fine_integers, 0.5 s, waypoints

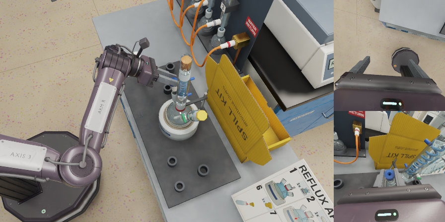R 659 -213 213, 74 -50 -45, -33 -86 39, 26. L 436 342 273, 0 0 -100, 0 -100 0, 110. Camera 390 -617 938, 24 39 -89, 87 -50 1
65883,-21341,21300,23027,-1505,12241,2585,43588,34157,27307,31413,-8,-25,11000

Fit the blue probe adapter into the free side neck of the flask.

65858,-21792,20500,23060,-1499,12232,0,43649,34182,27275,31414,-5,-15,11000
